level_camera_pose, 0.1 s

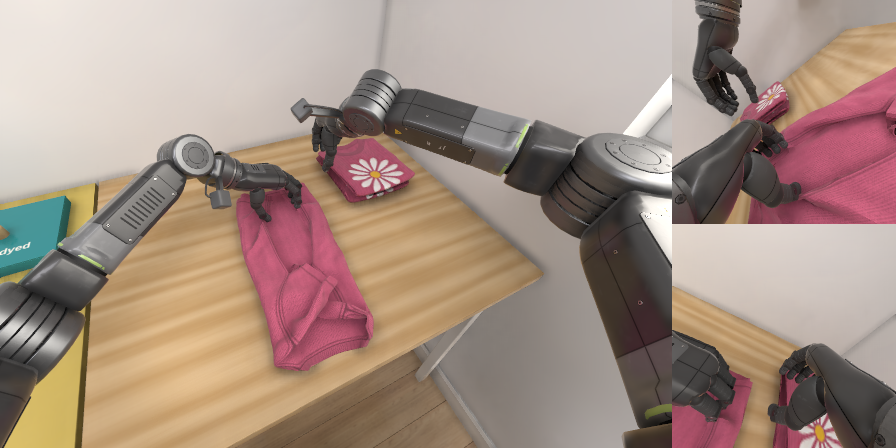R -19 365 544, -18 98 12, -28 -16 94, 47, tips 15 16 124, 21 77 126, 4 78 126, -13 78 122, -28 80 110. L -107 455 466, 18 98 10, -85 21 -49, 54, tips 15 -13 124, 21 -82 125, 4 -81 125, -13 -82 121, -27 -84 109. Base. Camera 480, 2 73 68, 100 -3 0
R495591386482598512472484594047t500500500i500500500m500500500r500500500l500500500 L473614366518598510415521451054t500500500i500500500m500500500r500500500l500500500 B500500500

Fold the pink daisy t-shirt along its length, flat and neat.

L473614367518598511416521451055t500501500
